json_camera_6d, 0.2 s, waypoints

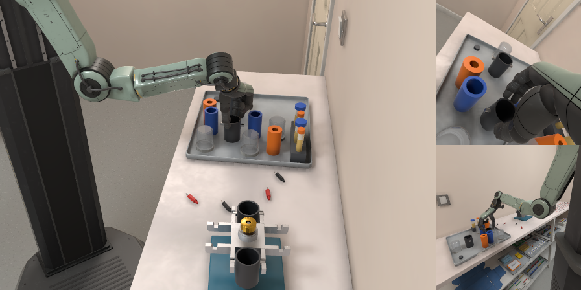R 47 -85 1485, 0 81 59, 48 -51 71, 52, tips 19 21 149, 31 91 150, 8 93 149, -13 48 80. Base. Camera 883, 0 -81 -58
{"arm": {"position": [0.047, -0.085, 1.485], "rotation": [-0.876, -0.285, 0.389, 0.482, -0.514, 0.710], "gripper": 0.052, "thumb": [0.019, 0.021, 0.149], "index": [0.031, 0.091, 0.150], "middle": [0.008, 0.093, 0.149], "ring": [-0.013, 0.048, 0.080]}, "base": [0.000, 0.000, 0.000]}

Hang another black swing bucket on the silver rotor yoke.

{"arm": {"position": [0.047, -0.085, 1.485], "rotation": [-0.876, -0.285, 0.389, 0.482, -0.514, 0.710], "gripper": 0.045, "thumb": [0.019, 0.024, 0.149], "index": [0.031, 0.087, 0.151], "middle": [0.008, 0.089, 0.150], "ring": [-0.013, 0.048, 0.080]}, "base": [0.000, 0.000, 0.000]}
